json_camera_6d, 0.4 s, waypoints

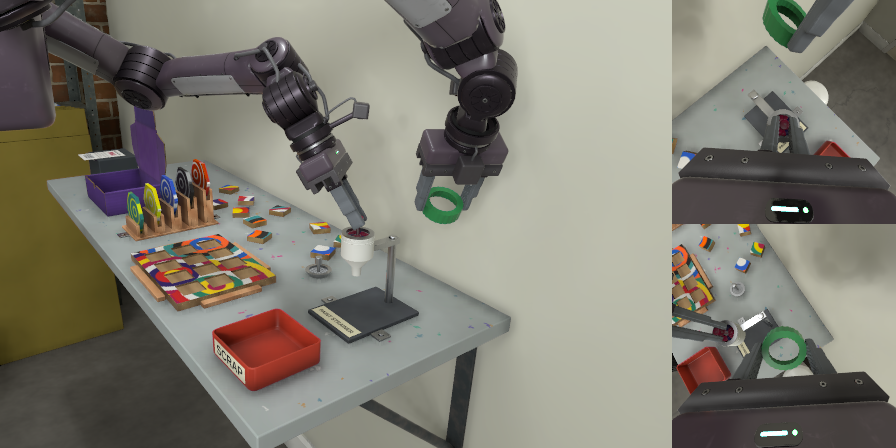R 162 -35 812, -12 66 74, 99 -2 17, 60. L 33 -9 845, 49 84 22, -19 35 -92, 13. Camera 474, 3 -93 -36
{"right": {"position": [0.162, -0.035, 0.812], "rotation": [-0.123, -0.752, 0.648, 0.986, -0.016, 0.168], "gripper": 0.060}, "left": {"position": [0.033, -0.009, 0.845], "rotation": [0.850, -0.408, -0.334, -0.194, 0.347, -0.918], "gripper": 0.013}}

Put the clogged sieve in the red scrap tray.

{"right": {"position": [0.158, -0.038, 0.811], "rotation": [-0.123, -0.752, 0.648, 0.986, -0.016, 0.169], "gripper": 0.054}, "left": {"position": [-0.010, -0.012, 0.804], "rotation": [0.830, -0.402, -0.386, -0.257, 0.339, -0.905], "gripper": 0.008}}
